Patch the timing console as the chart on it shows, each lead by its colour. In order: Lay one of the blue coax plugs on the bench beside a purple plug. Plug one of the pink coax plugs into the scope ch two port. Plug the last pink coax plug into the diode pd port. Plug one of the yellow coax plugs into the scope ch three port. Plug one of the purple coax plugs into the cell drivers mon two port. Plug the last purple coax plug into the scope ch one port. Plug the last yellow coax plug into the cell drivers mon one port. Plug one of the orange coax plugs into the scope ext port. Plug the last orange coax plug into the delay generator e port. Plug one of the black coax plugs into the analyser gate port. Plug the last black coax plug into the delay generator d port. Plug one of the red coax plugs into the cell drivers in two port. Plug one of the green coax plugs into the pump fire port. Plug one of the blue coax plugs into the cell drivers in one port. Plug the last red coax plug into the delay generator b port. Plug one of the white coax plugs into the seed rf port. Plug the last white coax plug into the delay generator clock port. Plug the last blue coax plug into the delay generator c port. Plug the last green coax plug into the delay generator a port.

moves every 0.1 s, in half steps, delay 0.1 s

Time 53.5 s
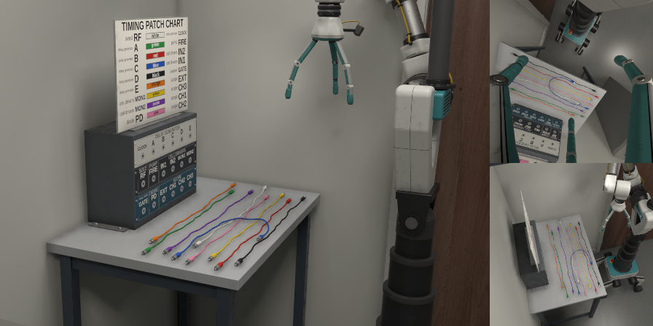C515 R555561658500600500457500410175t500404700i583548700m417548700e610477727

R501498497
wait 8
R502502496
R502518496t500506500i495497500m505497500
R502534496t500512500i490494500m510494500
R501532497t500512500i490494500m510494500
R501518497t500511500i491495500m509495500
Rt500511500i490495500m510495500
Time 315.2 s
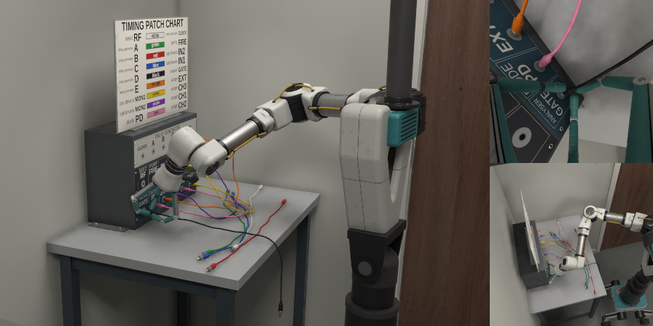C515 R433658675456585529495530405017t500482667i513508667m494509665e541573697

R529466482487518494500t500500499m488500503
R541450483479524490500t500502499i499500500m493499502
R551438484474530488500m499499500
R568432501472538486500m504499499
R585440521473544485500m505500499
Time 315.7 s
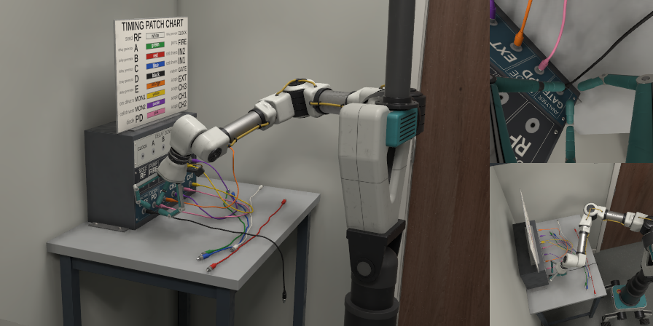C515 R440651672464590525484521403027t500482668i516509668m479509669e544569699

R604454548479550487500m504500499e565468538
R617470570485554487500
R625482585488558489500
R628488593489560491500
R630494595489560491500
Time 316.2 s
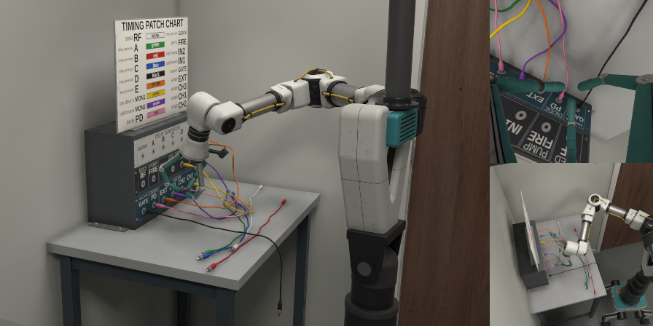C515 R462643682479596521452509413024t500482668i516509668m484509668e559563707

R630494595491560492500e611494533
R628498593491560492500
R630498595490560494500
R630498595488560495500
R631498596487560497500
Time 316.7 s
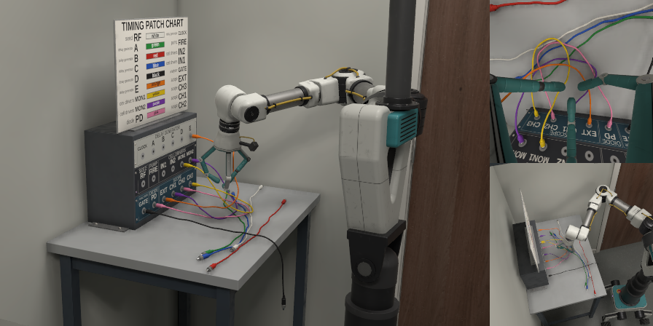C515 R490642702493598520420506441024t500482668i516509668m484509668e583563714

R633500594487560497500e628502503
R633502594489560498500e623500496
R630508595490558499500
R630516592489558501500
R625522591489556501500
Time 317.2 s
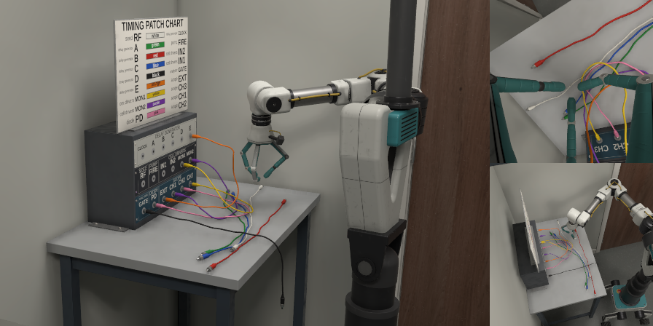C515 R518643722501599511402503480024t500482668i516509668m484509668e609563714

R621524587490554502500
R610524580492550503500
R604524572492546503500
R598522570493544505500
R591520563495540503500
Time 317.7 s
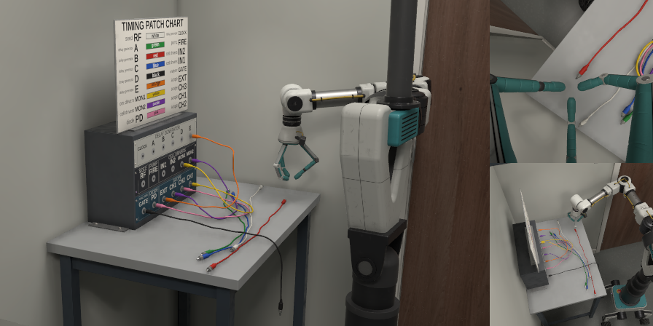C515 R543649740502600502402501518024t500482668i516509668m484509668e629566710

R564514545497528503500
R534506522
R509500505500504500500
hold
hold
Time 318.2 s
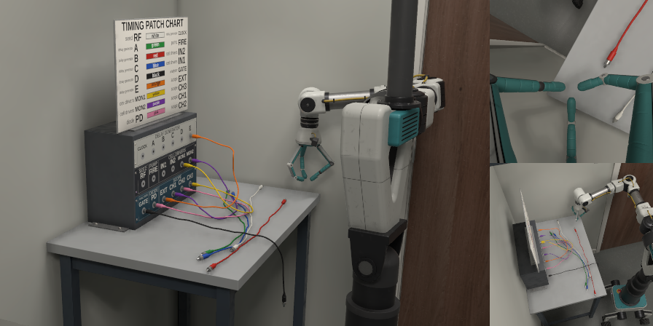C515 R555652749500600499407500536024t500482668i516509668m484509668e637566707

hold
hold
R501496496
hold
hold
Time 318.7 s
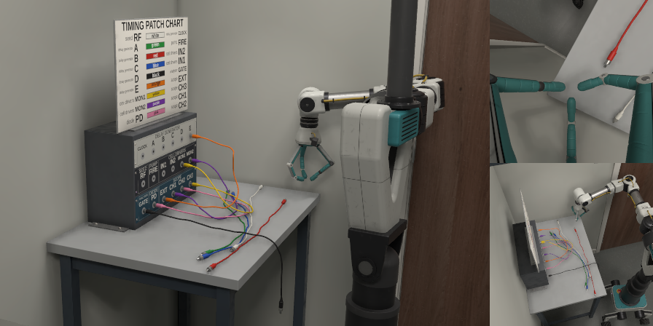C515 R555652749500600499407500536024t500482668i516509668m484509668e636566707

R500496497
R500496497
hold
hold
hold
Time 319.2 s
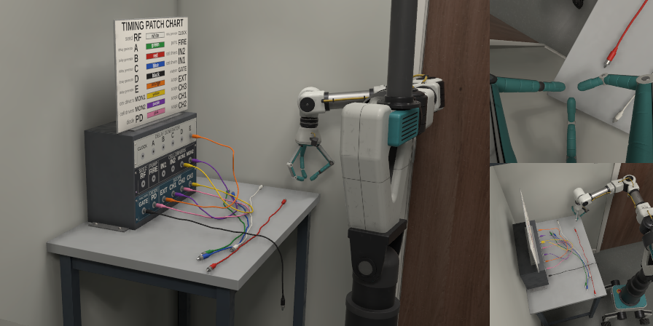C515 R555652749500600499407500536024t500482668i516509668m484509668e636566707

hold
hold
hold
hold
hold
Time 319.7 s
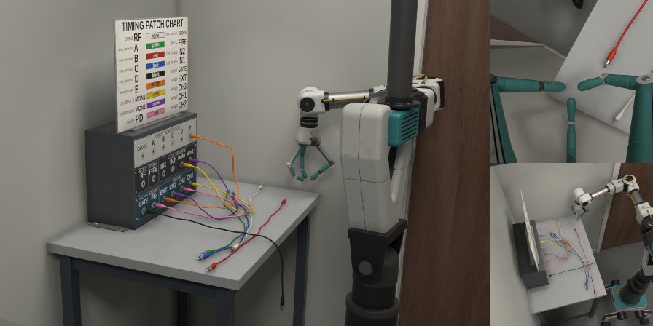C515 R555652749500600499407500536024t500482668i516509668m484509668e636566707

hold
hold
hold
hold
hold
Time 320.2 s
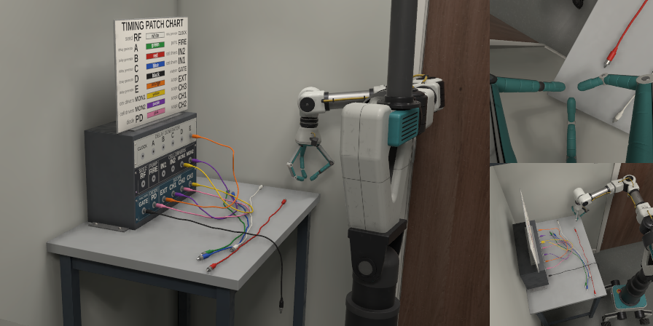C515 R555652749500600499407500536024t500482668i516509668m484509668e636566707

hold
hold
hold
hold
hold
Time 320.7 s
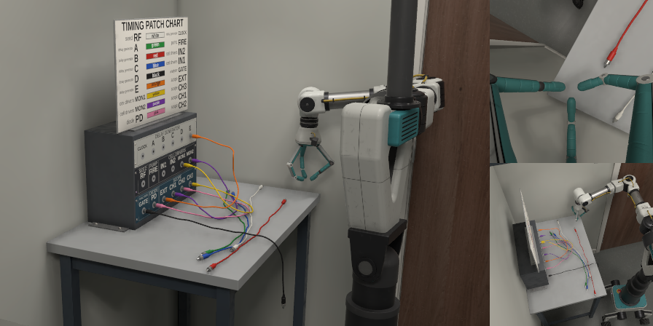C515 R555652749500600499407500536024t500482668i516509668m484509668e636566707

hold
hold
hold
hold
hold
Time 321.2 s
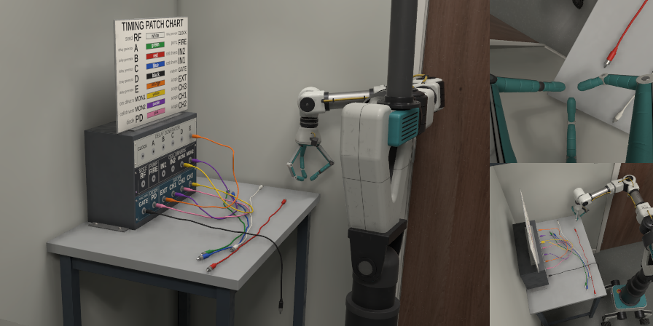C515 R555652749500600499407500536024t500482668i516509668m484509668e636566707

hold
hold
hold
hold
hold
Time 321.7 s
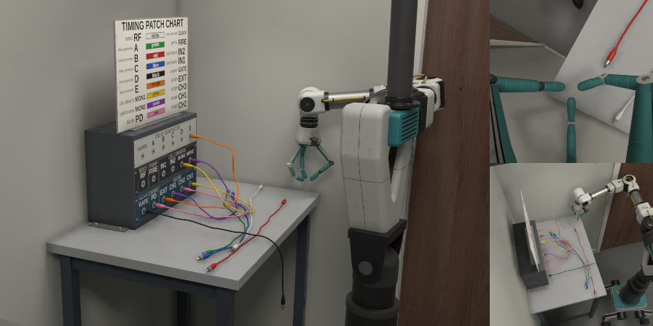C515 R555652749500600499407500536024t500482668i516509668m484509668e636566707

hold
hold
hold
hold
hold
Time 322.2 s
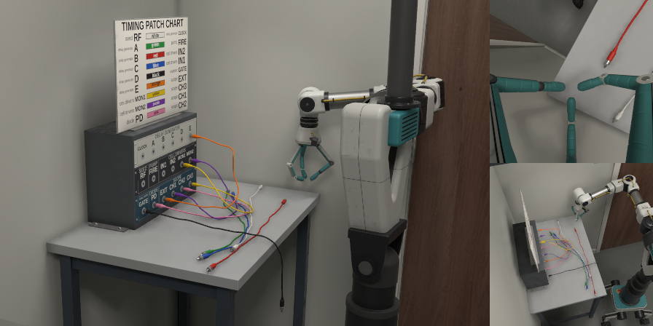C515 R555652749500600499407500536024t500482668i516509668m484509668e636566707

hold
hold
hold
hold
hold
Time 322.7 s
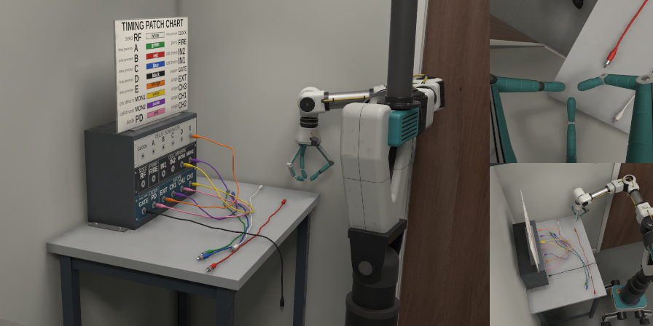C515 R555652749500600499407500536024t500482668i516509668m484509668e636566707

hold
hold
hold
hold
hold
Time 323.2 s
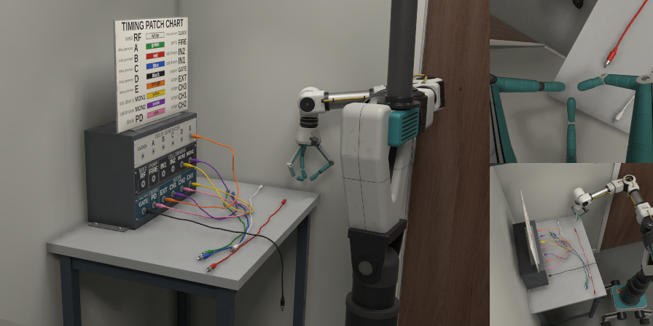C515 R555652749500600499407500536024t500482668i516509668m484509668e636566707

R488496465500486500500
R476496434499472502500
R465496406499460502500
R462496398497456500500
R462496398497454500500
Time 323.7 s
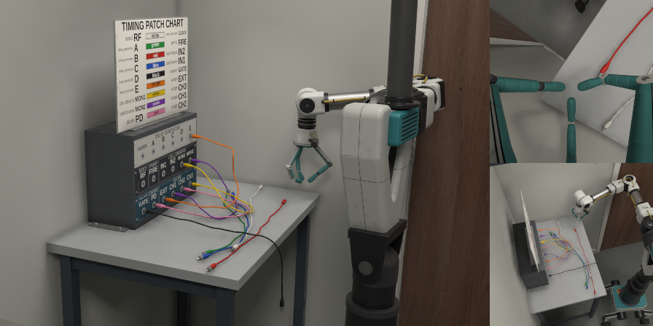C515 R552652741500600499403500524024t500482668i516509668m484509668e637566707

R462496398496454499500
R462496398497456500500
R462496398497456500500
R462498398497456500500e473498513
R463498399496456499500e467494514
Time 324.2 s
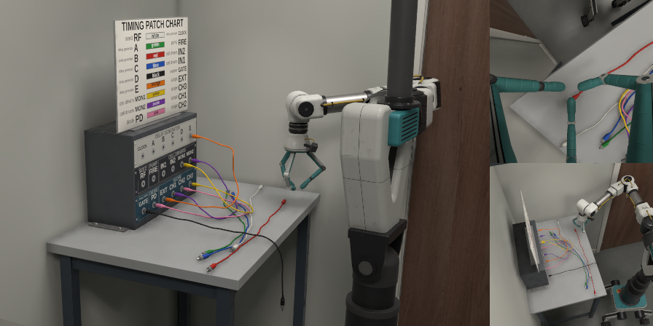C515 R544651720501600498400500492024t500482668i516509668m484509668e633566708

R462496398496456499500
R463496399496456499500
R463496399496454499500
R465498398496454499500
R463496399496456499500
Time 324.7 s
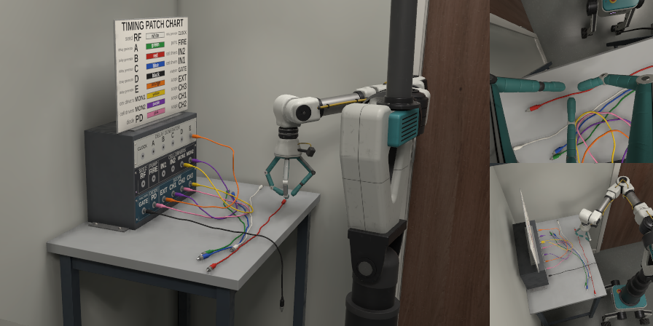C515 R536651699503600496408501460024t500482668i516509668m484509668e624566711

R463496399496456499500
R463496399497456500500
R463498399498456499500
R463498399498456499500e414498507
R463498399497456497500e408494505
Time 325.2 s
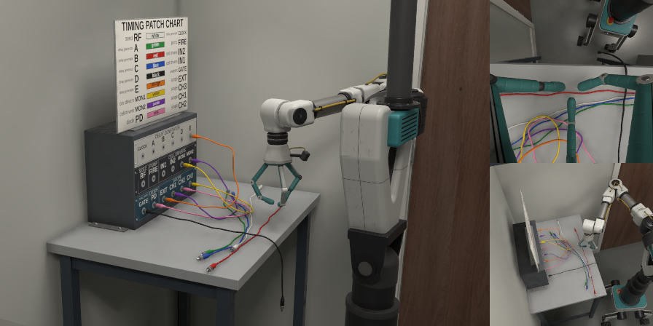C515 R528651678505600495426500433024t500482668i516509668m484509668e609566714

R463496399497456497500
R463496399497456497500
R465496400497456497500
R466498404498458499500
R478498431498470499500
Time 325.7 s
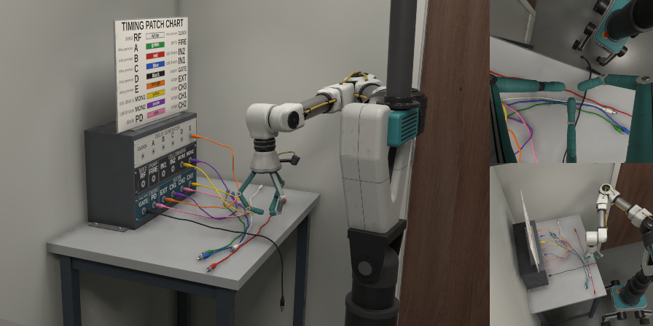C515 R520651658509600496451501413024t500482668i516509668m484509668e586566714

R489498461
hold
hold
hold
hold
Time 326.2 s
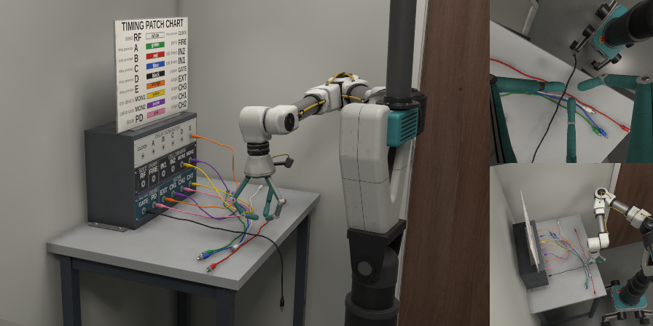C515 R517651649510599496463500407024t500482668i516509668m484509668e577566713

hold
hold
hold
hold
R504524495500498503500
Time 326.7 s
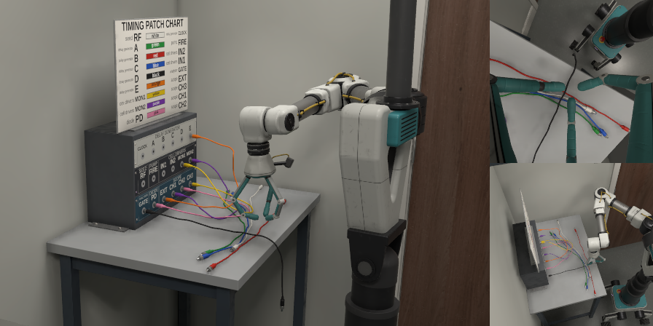C515 R517651649510599496463500407024t500482668i516509668m484509668e577566713

R505548494502498504500
R509568492502498504500e510536501
R508566491503500505500e510536501
R507558492502500504500e508530499
R504546495
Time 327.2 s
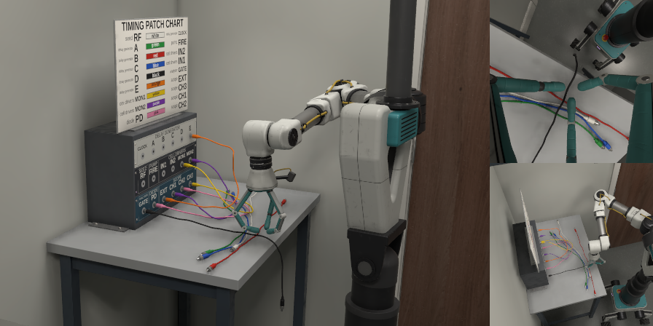C515 R518661648508600497464500407024t500482668i516509668m484509668e577571713

R501532498
R500522497
hold
R500504497
hold
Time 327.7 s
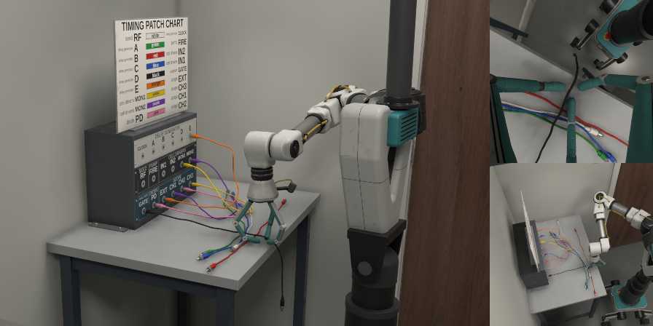C515 R518668648507600497464500407024t500482668i516509668m484509668e577575712

hold
hold
hold
R501500498
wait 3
Rt500505500i495497500m504497500
hold
Rt500505500m504498500
Rt500504501i495497500m504498501
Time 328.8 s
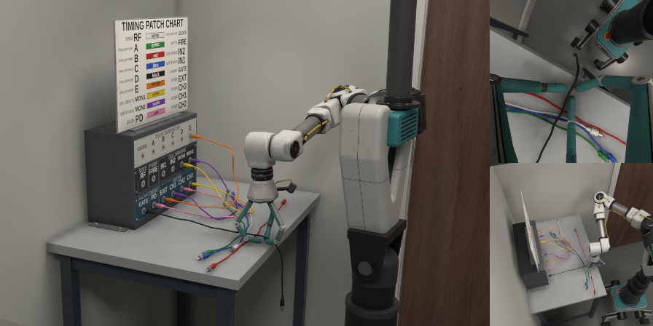C515 R519668648507600497464500407014t500487667i512507668m488507667e578576712

Rt500504501m504498501
Rt500504501i495497500m504498500
Rt500505500i495497500m505497500
Rt500505500i495497500m505497500
Rt500505500i495497499m504497500
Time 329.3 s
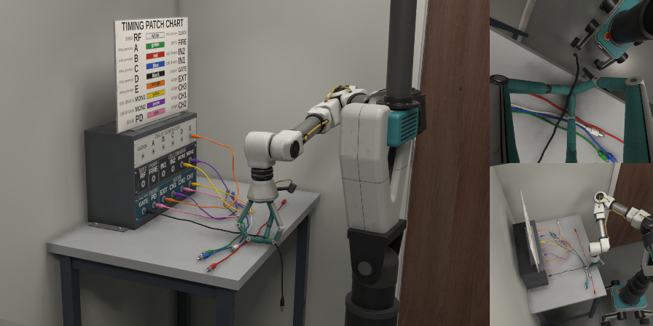C515 R519668648507600497464500407000t500494667i506504668m494504668e578576712

Rt500505500i495496499m505497500
Rt500506499i494496498m505497499
Rt500506499i494496498m506496499
Rt500502498i497498497m503498497
Rt500505496i493495494m506496495
Rt500508494i490493492m510494493
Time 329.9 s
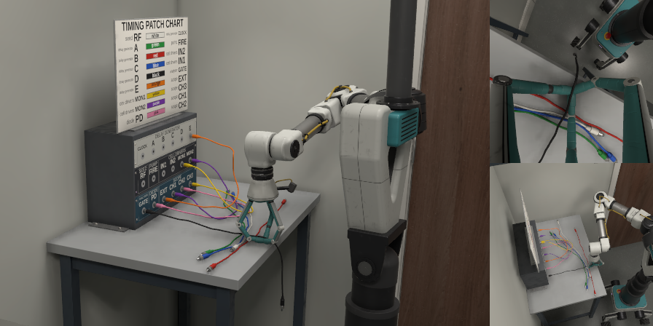C515 R518668648506600497464500407000t500495668i505504670m495503669e578575712

Rt500510494i488492491m512493492
Ri488492492
hold
hold
hold
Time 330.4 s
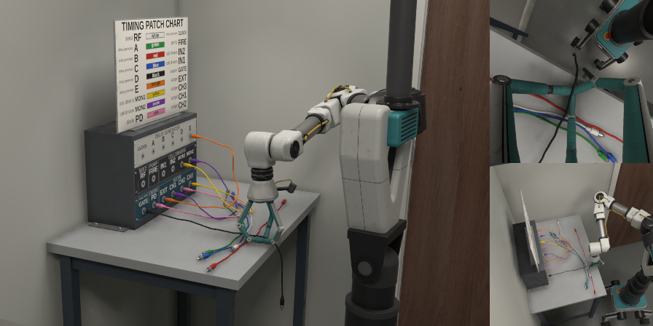C515 R518668648507600497464500407000t500496667i504503668m495503668e578576712

hold
hold
hold
hold
hold
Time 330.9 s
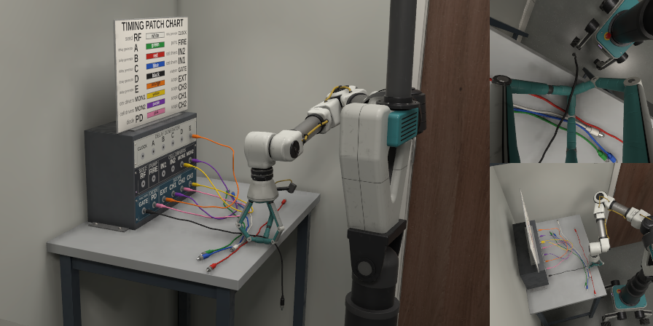C515 R518668648507600497464500407000t500496667i504503668m495503668e578576712

hold
R496474499
R490450499500500497500
R484428500498500496500
R484422500498500493500
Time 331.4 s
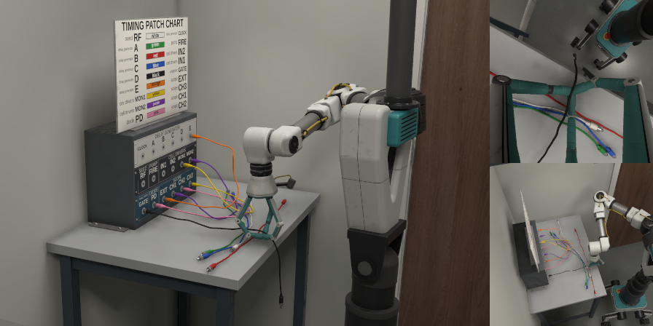C515 R518663649507600497464500407000t500496667i504503668m495503668e578574712

R483422501
R482420503498500496500e494452500
R482420503
R480418501500500500500
R480420501502500501500
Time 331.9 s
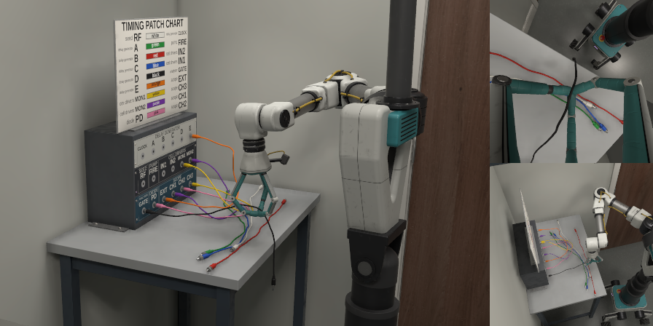C515 R514647650510599496464500407000t500496667i504503668m495503668e575565712

R477420502503500503500
R476420503502500504500
R476422503503500505500
R476424503503502505500
R473430503503504505500e497462495
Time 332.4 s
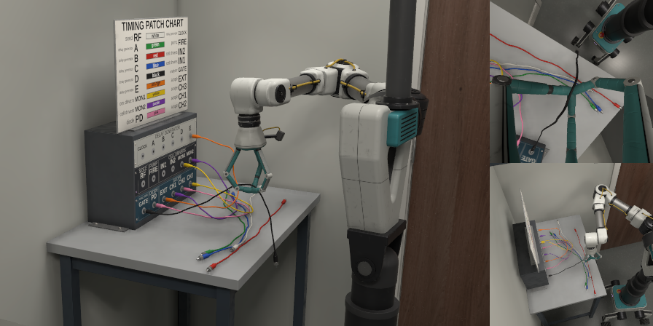C515 R509631651507600497463500407000t500496667i504503668m495503668e574557712

R472436502502508504500
R469438502503508505500
R469440502503510505500
R469442502503510505500
R467446501503512505500
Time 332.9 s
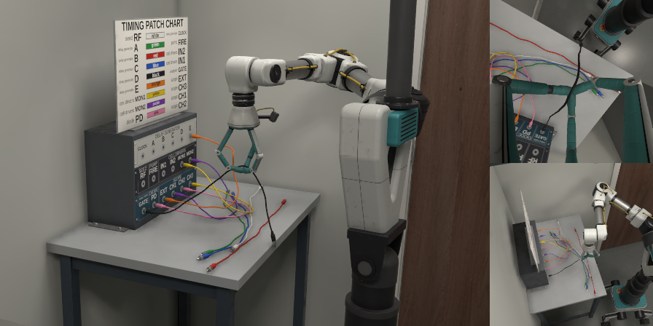C515 R502618652503600499458500409000t500496667i504503668m495503668e571549710

R466450500502514504500
R463458494502522504500
R458468490500528503500
R454480486502538501500
R451488484502542501500e465482483
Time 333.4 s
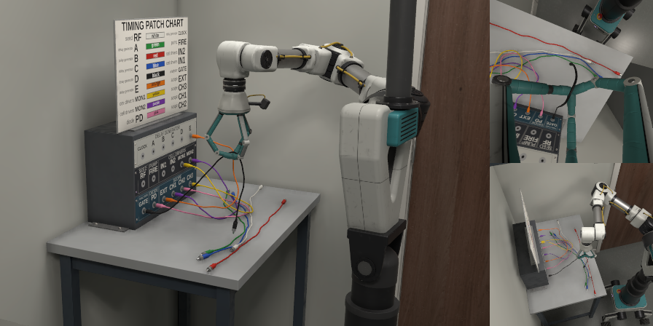C515 R494609652500600500446500416000t500496667i504503668m495503668e567544708

R449492482502546501500
R449492482500548503500
R449494482502548501500
R449494482502548501500
R450494481500548500500
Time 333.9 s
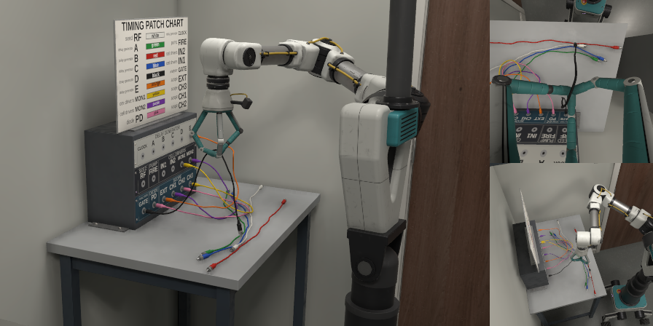C515 R484608649500600500421500439000t500496667i504503668m495503668e558541703

R452494482499544502500
R468496488500532500500
hold
hold
R501496496
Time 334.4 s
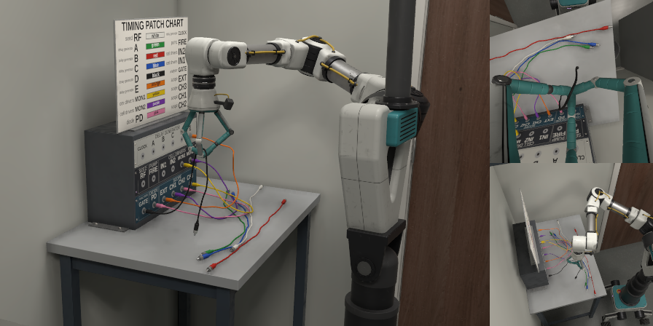C515 R476607647501600500408501460000t500496667i504503668m495503668e551539699

hold
hold
R500498497
hold
hold
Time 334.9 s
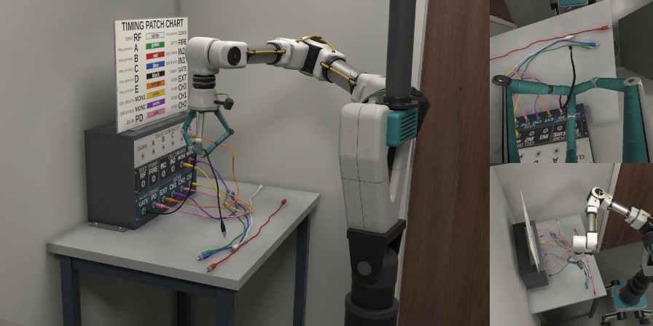C515 R476607647500600500408500460000t500496667i504503668m495503668e551539699

hold
hold
hold
hold
hold
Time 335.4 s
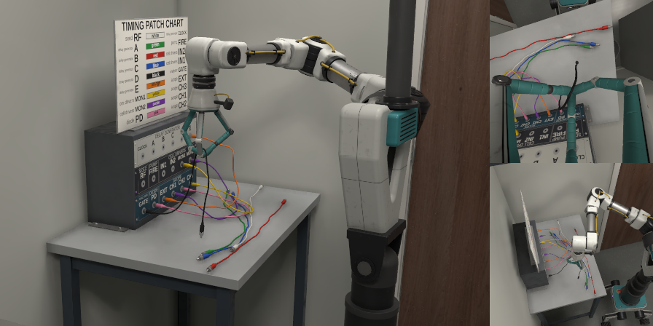C515 R476607647500600500408500460000t500496667i504503668m495503668e551539699

hold
hold
hold
hold
hold
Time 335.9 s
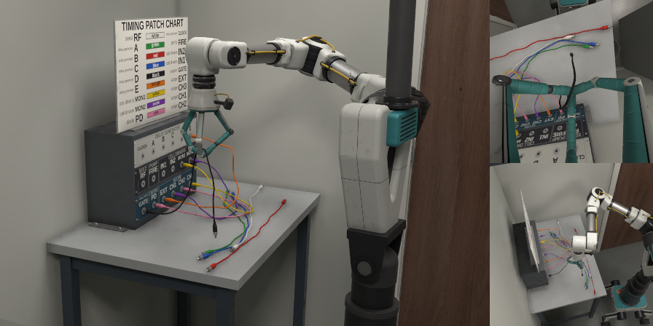C515 R476607647500600500408500460000t500496667i504503668m495503668e551539699

hold
hold
hold
hold
hold
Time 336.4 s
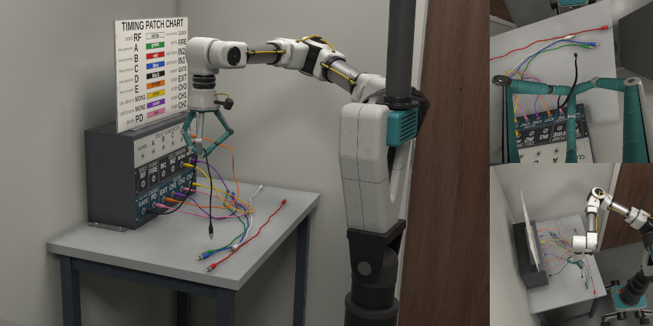C515 R476607647500600500408500460000t500496667i504503668m495503668e551539699

hold
hold
hold
hold
hold
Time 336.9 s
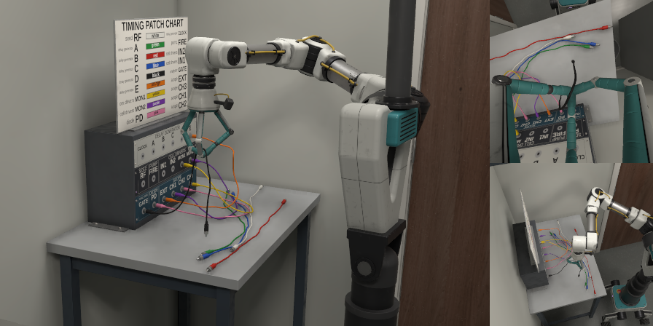C515 R476607647500600500408500460000t500496667i504503668m495503668e551539699

R500498506500486500500
R501498514500470500500
R502500523500458500500e516508512
R502500525500454500500
R500500527500452500500
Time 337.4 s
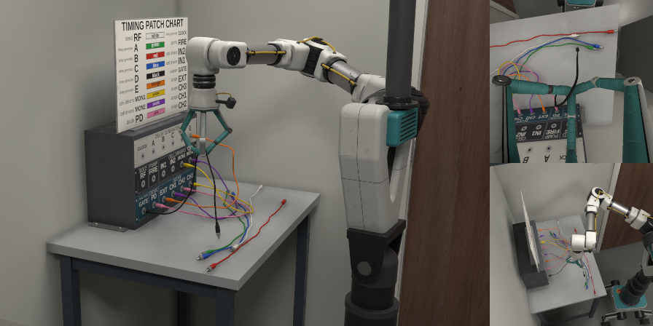C515 R476607650500600500416500445000t500496667i504503668m495503668e552540700

R502498525500452500500
R502500525500452500500
R502500525502454501500
R500498527502454501500
R500498527502454501500
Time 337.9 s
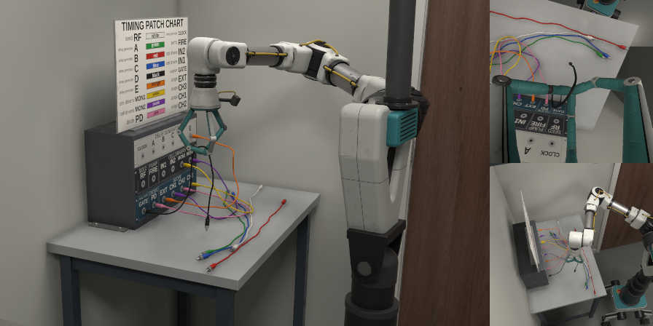C515 R476608656500600500440500420000t500496667i504503668m495503668e554543702

R502498525500452500500
R502500525500452500500
R502500525500452500500e518508510
R500500527500454500500
R503502524500454500500
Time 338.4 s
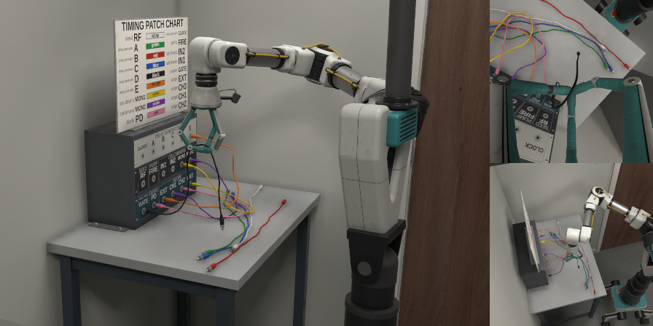C515 R476608662500600500471500404000t500496667i504503668m495503668e557546704

R503504521500454500500
R504510514502452501500
R504514511502452501500
R506516508502452501500
R506518505500454500500
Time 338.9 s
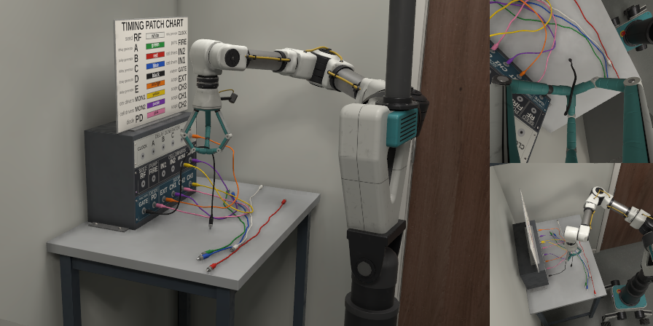C515 R477610666499600500505500400000t500496667i504503668m495503668e559548705

R504518498500460500500
R499520489500466500500
R494520476500474500500e490506496
R492522467500480500500
R490524462501484498500
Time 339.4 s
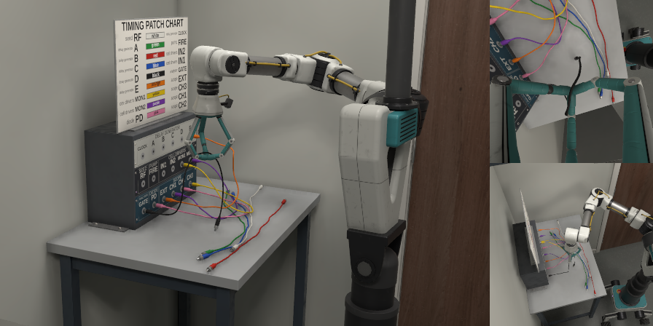C515 R477615665500600499531499405000t500496667i504503668m495503668e559551706

R490524460502486501500
R487526457502486501500
R487526454500488500500
R488528450500490500500
R487530448500492500500
